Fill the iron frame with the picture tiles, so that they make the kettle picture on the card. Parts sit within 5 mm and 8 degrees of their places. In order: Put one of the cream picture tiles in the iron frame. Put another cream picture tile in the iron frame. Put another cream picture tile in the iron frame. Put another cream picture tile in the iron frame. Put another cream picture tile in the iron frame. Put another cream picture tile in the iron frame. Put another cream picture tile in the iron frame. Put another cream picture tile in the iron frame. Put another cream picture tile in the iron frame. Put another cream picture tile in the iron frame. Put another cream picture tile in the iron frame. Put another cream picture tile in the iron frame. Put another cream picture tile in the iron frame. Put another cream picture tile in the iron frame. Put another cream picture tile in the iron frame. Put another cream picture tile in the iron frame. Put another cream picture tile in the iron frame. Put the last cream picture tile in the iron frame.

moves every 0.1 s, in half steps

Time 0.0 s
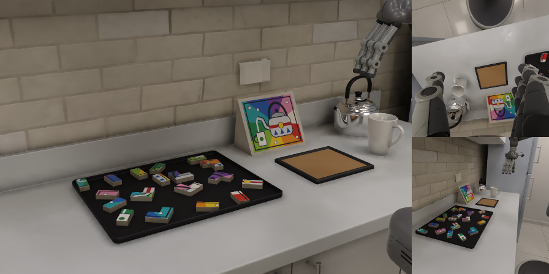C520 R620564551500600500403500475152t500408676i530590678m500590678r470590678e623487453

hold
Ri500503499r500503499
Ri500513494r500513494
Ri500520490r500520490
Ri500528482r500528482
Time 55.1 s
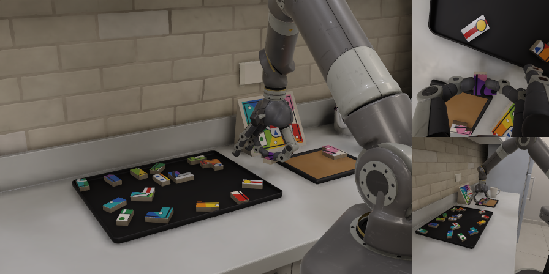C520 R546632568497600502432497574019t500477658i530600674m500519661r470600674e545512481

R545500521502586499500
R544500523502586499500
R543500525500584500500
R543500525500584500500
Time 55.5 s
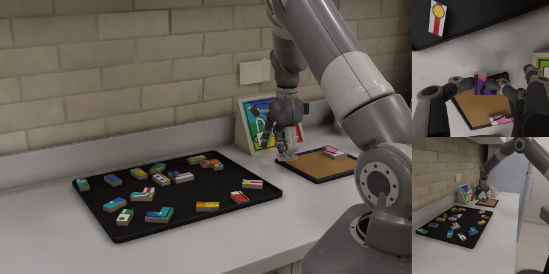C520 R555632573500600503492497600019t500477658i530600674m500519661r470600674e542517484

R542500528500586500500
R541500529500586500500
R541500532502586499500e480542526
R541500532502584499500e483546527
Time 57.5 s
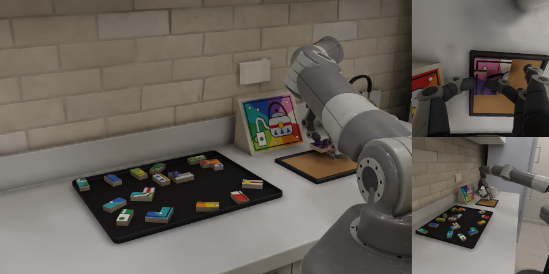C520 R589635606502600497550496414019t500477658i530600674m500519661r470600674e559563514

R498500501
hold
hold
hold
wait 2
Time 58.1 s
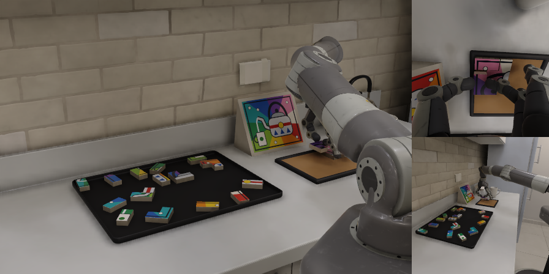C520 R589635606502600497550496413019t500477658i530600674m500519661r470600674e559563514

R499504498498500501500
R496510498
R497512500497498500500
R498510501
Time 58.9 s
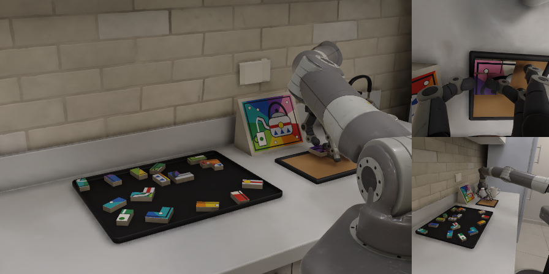C520 R589639606502600495551495414019t500477658i530600674m500519661r470600674e561566515

R500504500
hold
Rt500506497i500499500m500488494r500499500
hold
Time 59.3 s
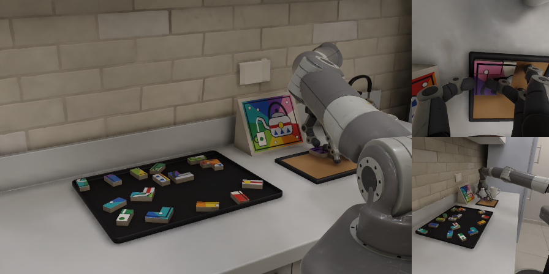C520 R589639606502600495551495414019t500478658i530599675m500519661r470599675e561566515

Rt500505498m500491495
Rt500502499i500501500m500497498r500501500
Rt500499500m500501500
Rt500498500m500502500
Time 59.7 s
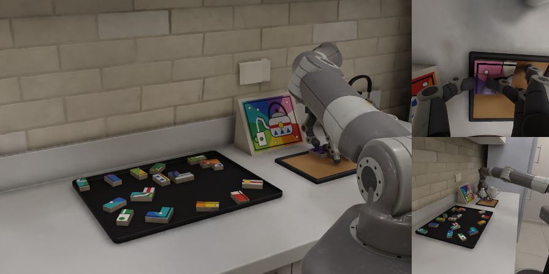C520 R589639606502600495551495414019t500477658i530600674m500520661r470600674e561566515

Rt500496500m500504500
Rt500494500i500503498m500506500r500503498
Rt500487500i500513492m500513499r500513492
Rt500487502i500514491m500514502r500514491
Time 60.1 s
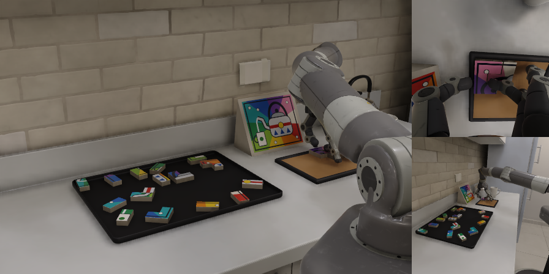C520 R589639606502600495551495414036t500469658i530607671m500529661r470607671e561566515

Ri500514490r500514490
Ri500511491m500505502r500511491
Ri500511491m500503501r500511491
hold
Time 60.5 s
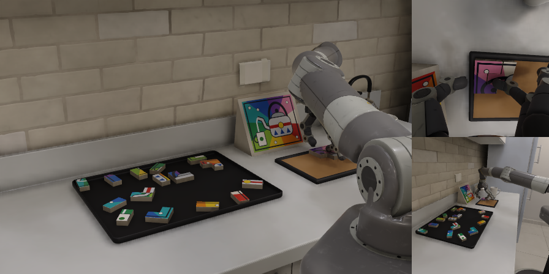C520 R589639606502600495551495414050t500462660i530621660m500535662r470621660e561566515

R502498499i500505496m500503501r500505496
R500492500
R497484500
R489476496m500499500e486492496
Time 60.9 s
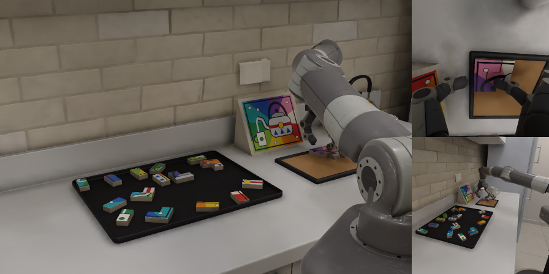C520 R589637606502600495551495414053t500462660i530624657m500537663r470624657e561565515

R477474490m500499500
R457478481
R438482473500502500500
R414488463
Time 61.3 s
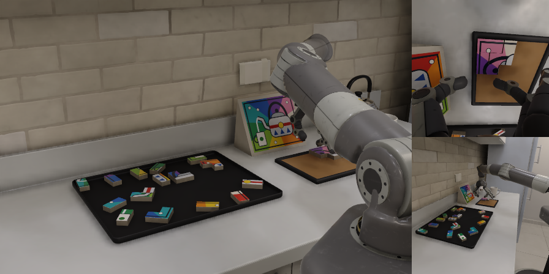C520 R578632601501600496550496413052t500462660i530624657m500537663r470624657e550560511

R398492456
R386496450
R380498450500500500500e402486445
R379500448
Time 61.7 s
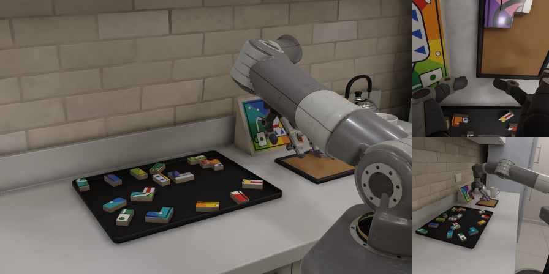C520 R552632591501600496550496413052t500462660i530624657m500537663r470624657e528555500

R379500448
R380500450
R380500450499502498500
R379500448
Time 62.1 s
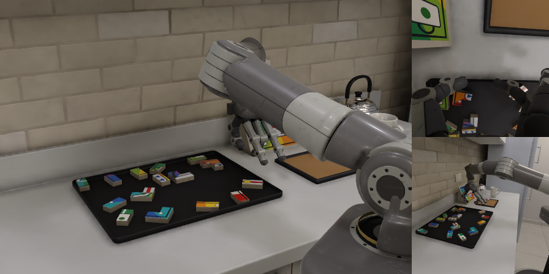C520 R526632579502600497549496413052t500462660i530624657m500537663r470624657e511553486

R379500448e443508438
R380502450
R380506450500500500500
R390508452
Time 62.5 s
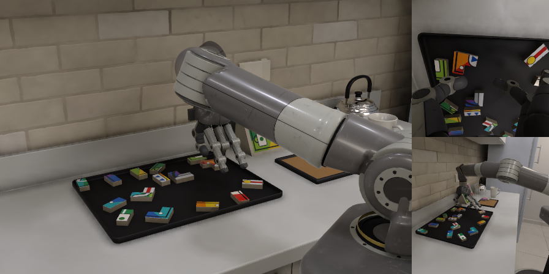C520 R502632569502600497549496413052t500462660i530624657m500537663r470624657e500555473

R404508456
R423510467
R441512478
R460510486
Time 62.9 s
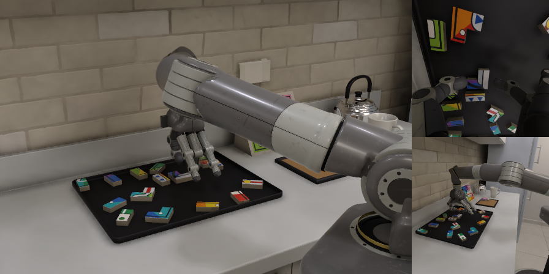C520 R483635561502600497549496413052t500462660i530624657m500537663r470624657e495557466

R477506490
R488504494
R495502497
hold
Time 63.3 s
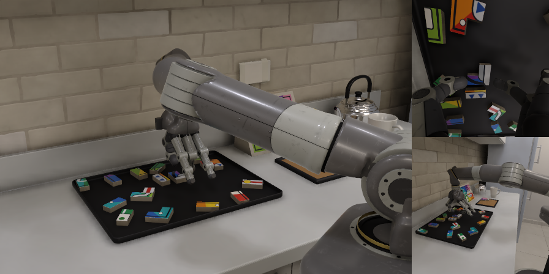C520 R481636560502600497549496413052t500462660i530624657m500537663r470624657e494558465

R500500500
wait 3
R494500499
R489502499
R492512499
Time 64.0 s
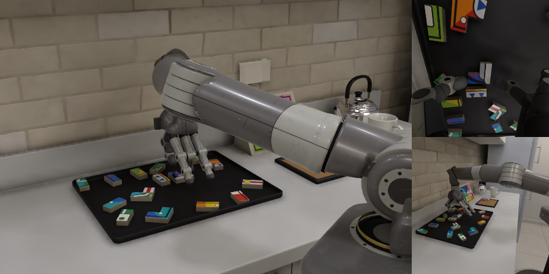C520 R479636560502600497549496413052t500462660i530624657m500537663r470624657e494558465

R499520498
R502522499
R500516500
R500510500
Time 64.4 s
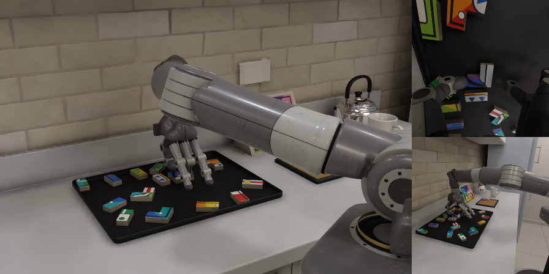C520 R479640560502600496549496413052t500462660i530624657m500537663r470624657e493560465

R500506500e497510500
hold
hold
hold
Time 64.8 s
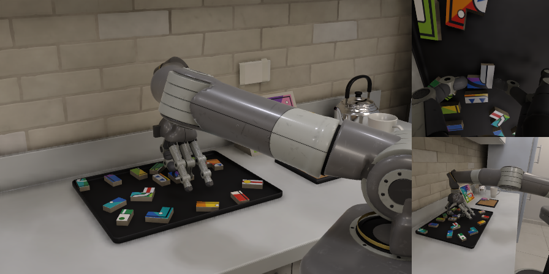C520 R479641560502600497549496413052t500462660i530624657m500537663r470624657e493562465

Rt500504497m500496497
Rt500505497m500495497
hold
Rm500496499
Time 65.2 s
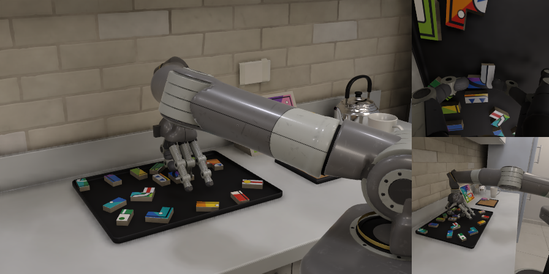C520 R479641560502600497549496413045t500465658i530624657m500533661r470624657e493562465

Rt500498502m500497499
Rt500499502i500495504m500495498r500495504
Ri500493506m500496498r500493506
Rt500502500i500493506m500496499r500493506
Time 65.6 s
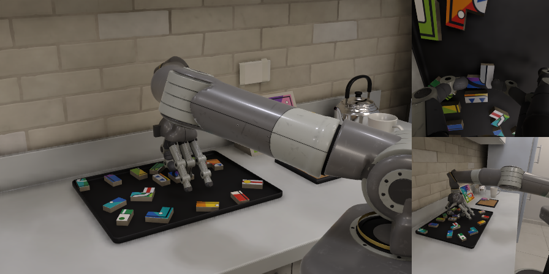C520 R479641560502600497549496413046t500463659i530620661m500532660r470620661e493562465

R500500500t500502499i500492506r500492506
R500498500i500493505r500493505
Ri500494504r500494504
R501496502i500494504r500494504
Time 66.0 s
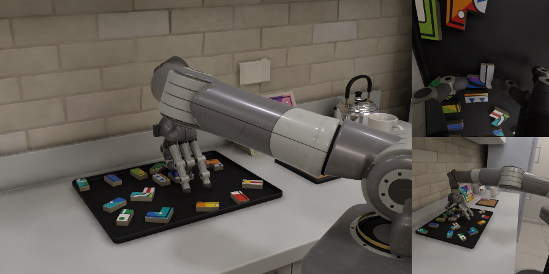C520 R479640560502600497549496413045t500463659i530612667m500532660r470612667e493561465

R501494502
R500490500
R502484499
R510476503
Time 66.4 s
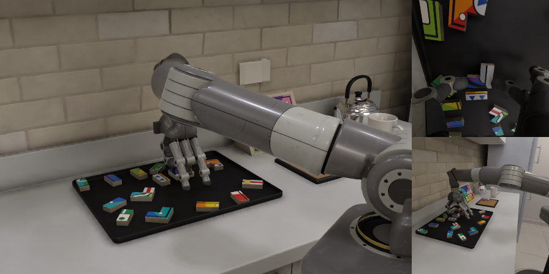C520 R479638560502600497549496413045t500463659i530609669m500532660r470609669e493560465

R523470507
R541472513
R561480518
R581488525
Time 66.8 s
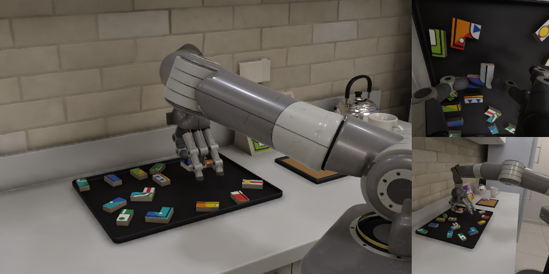C520 R490633563502600497549496413045t500463659i530609669m500532660r470609669e495556467

R598492529
R610496532500498500500
R616498533e530490540
R617500535t500503498m500497499e534494542
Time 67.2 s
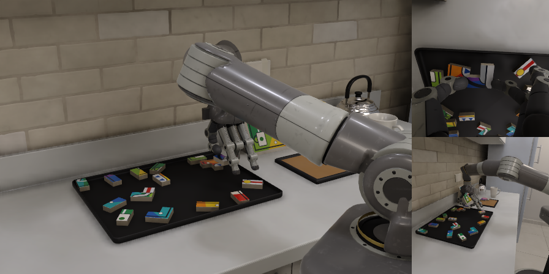C520 R515632570502600497550496413045t500463659i530609669m500532660r470609669e501552474

R616500536e539494546
R617498535e543494548
R617498535
R617498535
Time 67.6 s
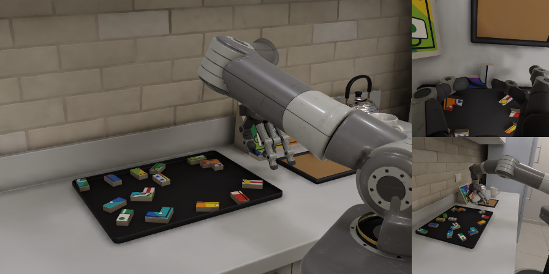C520 R541632578502600496550496413046t500464658i530609669m500532661r470609669e511551485

R617500535
R616500533
R613502533
R606504530
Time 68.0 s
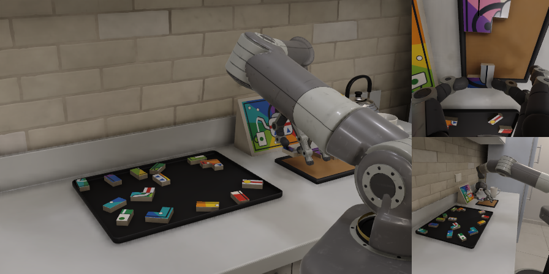C520 R566632586502600496550496413046t500464658i530609669m500532661r470609669e525550496

R595508529
R576508524
R557508516
R537506508
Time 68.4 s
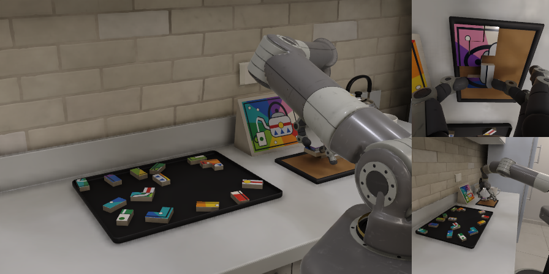C520 R582634590502600496550496413046t500464658i530609669m500532661r470609669e537553504

R523506507
R511504504
R506502501
hold
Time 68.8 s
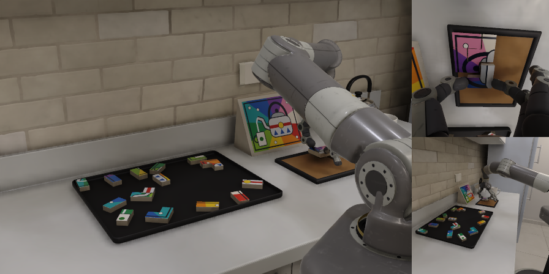C520 R584635591502600497550496413046t500464658i530609669m500532661r470609669e540554505

R500498500
hold
R500500500500498500500
Re496508501
hold
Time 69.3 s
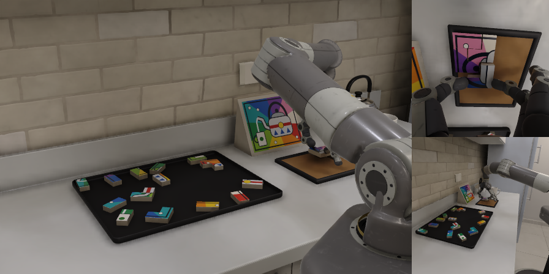C520 R584635591502600497550496414046t500464658i530609669m500532661r470609669e539554505

hold
hold
R499500498500502500500
R498504497502502499500
R498508497
